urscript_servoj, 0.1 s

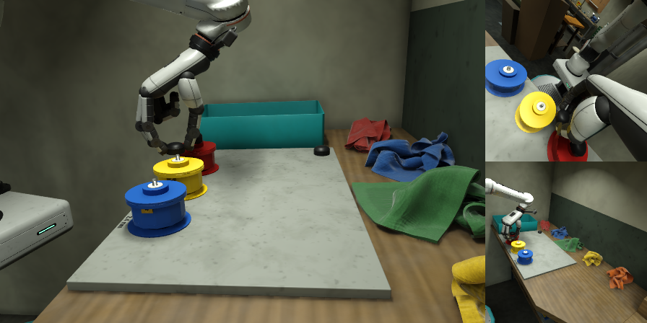R joints -34 26 82 -54 141 126, 450 245 898, 0 0 -100, -83 -55 0, 32, tips 22 38 176, 34 91 178, 9 91 178, -14 58 85, -30 58 77. Torso joints 355. Base. Camera 898 -397 1095, -40 87 -30, 92 40 -5
servoj([-0.5987, 0.4484, 1.4299, -0.9359, 2.4539, 2.2059])
rq_move(196)
set_thumb([0.022, 0.038, 0.176])
set_index([0.034, 0.091, 0.178])
set_middle([0.009, 0.091, 0.178])
set_ring([-0.014, 0.058, 0.085])
set_little([-0.030, 0.058, 0.077])
set_torso([0.355])
set_base([0.000, 0.000, 0.0000])

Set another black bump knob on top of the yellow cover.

servoj([-0.6397, 0.4116, 1.4327, -1.1292, 2.4947, 1.9196])
rq_move(223)
set_thumb([0.022, 0.050, 0.174])
set_index([0.033, 0.086, 0.176])
set_middle([0.009, 0.084, 0.176])
set_ring([-0.014, 0.058, 0.082])
set_little([-0.030, 0.059, 0.074])
set_base([0.000, 0.000, -0.0001])
